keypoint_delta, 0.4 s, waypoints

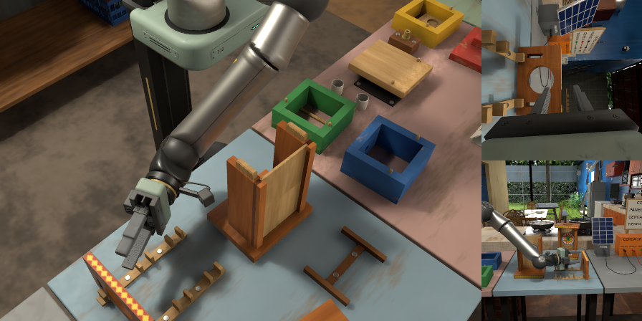R -186 711 375, -32 7 -95, 2 -100 -8, 46. Camera 831, 0 78 63, 100 0 0

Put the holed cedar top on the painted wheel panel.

R508521491499485495497484505
